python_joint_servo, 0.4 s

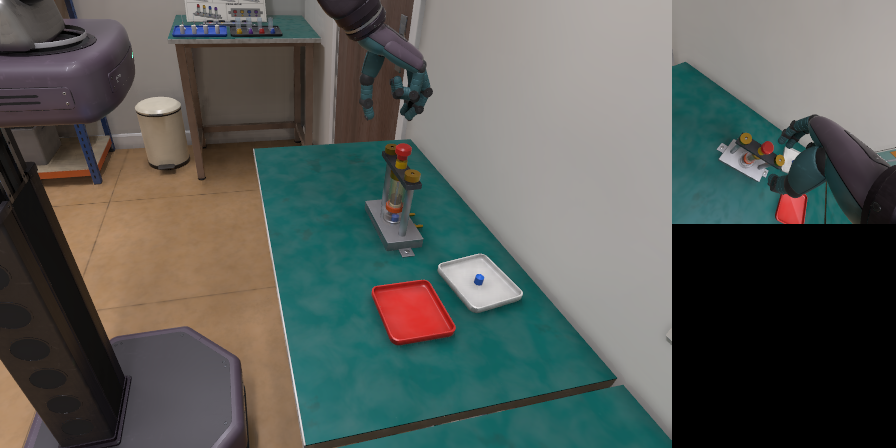R joints 3 32 -12 113 -83 -13 76, 550 -72 241, 0 0 -100, 100 0 0, 48, tips 15 15 125, 24 77 125, 6 79 125, -10 40 66, -21 39 60. Torso joints 821. Base. Camera 306 -677 485, 21 78 -59, 97 -23 5
arm.servo_j([0.048, 0.558, -0.215, 1.976, -1.457, -0.229, 1.334])
arm.gripper.move(0.048)
arm.move_thumb(0.015, 0.015, 0.125)
arm.move_index(0.024, 0.077, 0.125)
arm.move_middle(0.006, 0.079, 0.125)
arm.move_ring(-0.010, 0.040, 0.066)
arm.move_little(-0.021, 0.039, 0.060)
torso.move(0.821)
base.move(0.000, 0.000, 0.000)

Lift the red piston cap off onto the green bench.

arm.servo_j([-0.010, 0.731, -0.254, 1.857, -1.218, -0.257, 1.164])
arm.gripper.move(0.026)
arm.move_thumb(0.016, 0.034, 0.122)
arm.move_index(0.023, 0.067, 0.124)
arm.move_middle(0.006, 0.068, 0.123)
arm.move_ring(-0.010, 0.040, 0.064)
arm.move_little(-0.021, 0.039, 0.058)
